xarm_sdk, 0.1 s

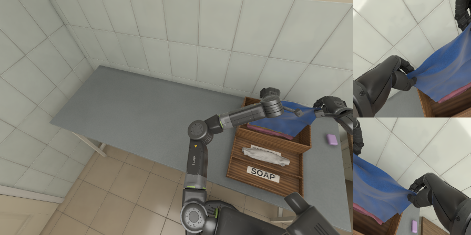R 645 -187 312, 31 4 -95, 95 9 31, 2, tips 16 42 123, 21 60 126, 4 59 125, -13 54 122, -28 55 109. L 639 19 298, 30 -3 -95, -95 9 -30, 6, tips 16 -41 122, 21 -62 126, 4 -61 125, -13 -56 121, -28 -58 109. Base. Camera 5 223 1010, 48 25 -84, 35 -93 -7
right.set_servo_cartesian([645.2, -186.8, 311.6, 161.9, -0.5, 95.5])
right.set_gripper_position(20)
right.move_thumb(16.4, 42.1, 122.6)
right.move_index(21.3, 60.0, 125.7)
right.move_middle(4.2, 58.6, 125.1)
right.move_ring(-12.6, 53.5, 122.0)
right.move_little(-27.8, 55.2, 109.3)
left.set_servo_cartesian([639.1, 19.1, 298.3, -162.3, -0.4, -95.4])
left.set_gripper_position(50)
left.move_thumb(16.0, -40.8, 122.3)
left.move_index(21.4, -61.5, 125.5)
left.move_middle(3.6, -61.4, 125.2)
left.move_ring(-12.7, -55.8, 121.4)
left.move_little(-27.7, -57.7, 109.3)
base.move(0.0, 0.0, 0.0)

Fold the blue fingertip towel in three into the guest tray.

right.set_servo_cartesian([655.8, -186.3, 306.2, 161.0, -0.6, 95.5])
right.set_gripper_position(0)
right.move_thumb(16.4, 52.5, 118.4)
right.move_index(20.2, 50.7, 122.2)
right.move_middle(4.4, 53.8, 123.0)
right.move_ring(-12.6, 54.3, 122.0)
right.move_little(-27.7, 55.1, 109.3)
left.set_servo_cartesian([650.8, 18.5, 294.1, -161.3, -0.7, -95.4])
left.set_gripper_position(0)
left.move_thumb(16.5, -50.6, 118.3)
left.move_index(20.4, -52.1, 122.0)
left.move_middle(3.8, -57.5, 123.6)
left.move_ring(-12.7, -55.7, 121.4)
left.move_little(-27.7, -57.6, 109.3)
base.move(0.0, -0.1, 0.0)
